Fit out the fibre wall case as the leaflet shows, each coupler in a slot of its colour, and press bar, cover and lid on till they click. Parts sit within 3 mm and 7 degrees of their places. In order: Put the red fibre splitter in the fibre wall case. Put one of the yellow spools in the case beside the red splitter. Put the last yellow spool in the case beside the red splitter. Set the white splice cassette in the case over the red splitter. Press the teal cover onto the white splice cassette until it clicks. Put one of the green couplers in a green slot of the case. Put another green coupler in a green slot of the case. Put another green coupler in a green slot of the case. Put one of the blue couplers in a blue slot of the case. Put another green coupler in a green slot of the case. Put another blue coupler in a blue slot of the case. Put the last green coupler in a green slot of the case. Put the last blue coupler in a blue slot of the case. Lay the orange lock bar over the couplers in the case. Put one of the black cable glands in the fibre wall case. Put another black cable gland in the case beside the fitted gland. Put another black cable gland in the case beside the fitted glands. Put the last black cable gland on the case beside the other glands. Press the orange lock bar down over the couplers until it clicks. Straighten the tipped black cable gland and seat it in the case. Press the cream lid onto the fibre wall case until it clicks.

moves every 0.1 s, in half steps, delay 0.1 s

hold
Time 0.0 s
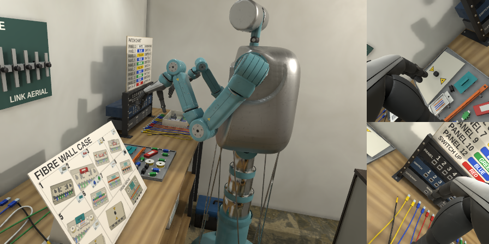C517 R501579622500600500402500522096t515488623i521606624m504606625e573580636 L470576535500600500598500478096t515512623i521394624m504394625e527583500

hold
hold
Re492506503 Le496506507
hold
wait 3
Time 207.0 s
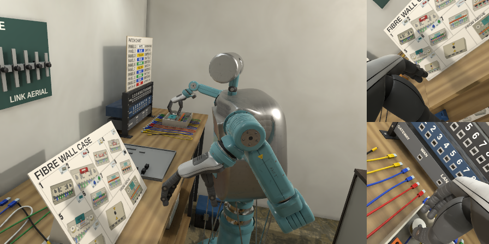C517 R492617667494600502401494491027t515526624i521568625m504568625e585582651 L512592386500600500600500498096t515512623i521394624m504394625e578599394

R455500400498478499500e467490512
R455500400498478499500
R455502400498478499500 L500502500
R453502399498478499500
R453500399498478499500
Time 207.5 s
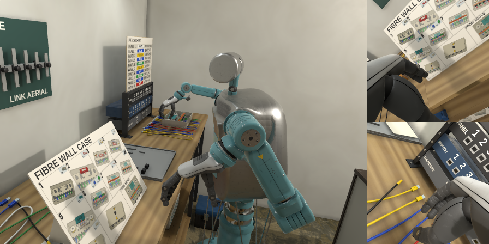C517 R481618644495600501404496474028t515526624i521568625m504568625e577578654 L512592386500600500600500498096t515512623i521394624m504394625e578599394

R454500402500478500500
R454500402500478500500
R455500400498478499500
R455500400498478499500
R453500399500478500500
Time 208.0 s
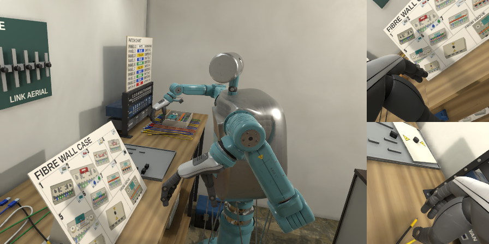C517 R468618614496600500412497453028t515526624i521568625m504568625e554570656 L512592386500600500600500498096t515512623i521394624m504394625e578599394

R453500399501478498500
R455500400501478498500e400468475
R455500400500478500500e404466468
R454500402500480500500e404470459
R454502402500480500500e404478450
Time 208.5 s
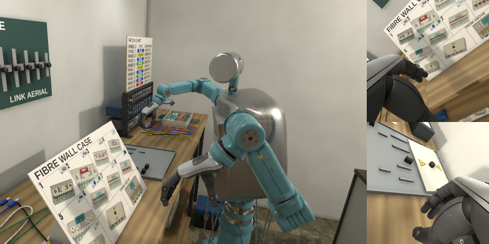C517 R457618588498600500423498437027t515526624i521568625m504568625e528562649 L512592386500600500600500498096t515512623i521394624m504394625e578599394

R453500399498478499500e408480443
R456500398498478499500
R455500400500478500500
R455502400500478500500
R454502402500480500500
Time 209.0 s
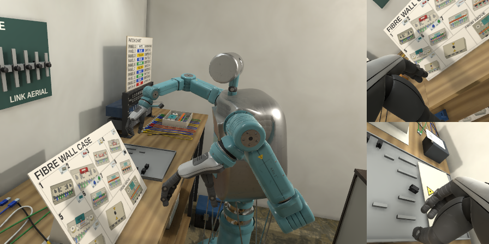C517 R445618562499600500436500423027t515526624i521568625m504568625e505559631 L512592386500600500600500498096t515512623i521394624m504394625e578599394

R457506405500480500500e434508418
R463522420500480500500e449516428
R472540440499484502500
R484548467499488502500
R492546485500492500500
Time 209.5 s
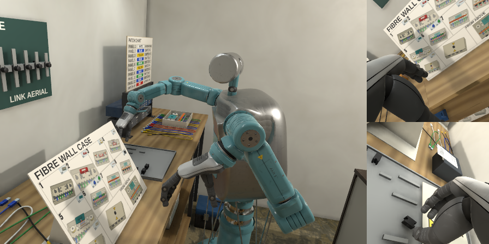C517 R436622542500600500449500414027t515526624i521568625m504568625e494563616 L512592386500600500600500498096t515512623i521394624m504394625e578599394

R497528496500496500500
R500510500
hold
hold
hold
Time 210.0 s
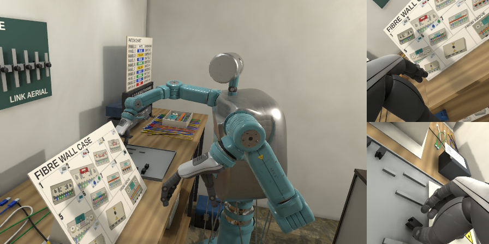C517 R435629540500600500453500412028t515526624i521568625m504568625e492567614 L512592386500600500600500498096t515512623i521394624m504394625e578599394

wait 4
R499514497
R500528496499498502500
R499532497
R500526500
hold
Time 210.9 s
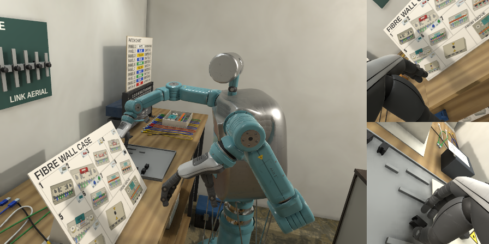C517 R435634540499600500453500412028t515526624i521568625m504568625e492570613 L512592386500600500600500498096t515512623i521394624m504394625e578599394

R500506500
hold
Rt500504500i500495500m500495500
hold
Rt500504500i500495500m500495500
